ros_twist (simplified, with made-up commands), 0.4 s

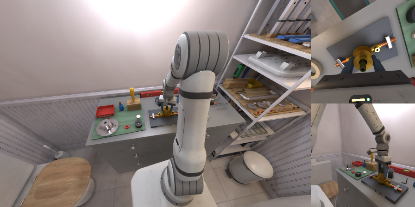R 473 -93 88, 0 0 -100, 46 89 0, 52. Base. Camera 2 127 664, 68 -20 -70, -28 -96 0

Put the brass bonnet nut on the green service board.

twist: {linear: {x: 0.000, y: 0.000, z: 0.020}, angular: {x: 0.00, y: 0.00, z: 0.07}}
gripper: {position: 0.042}
cmd_vel: {linear: {x: 0.000, y: 0.000}, angular: {z: 0.000}}
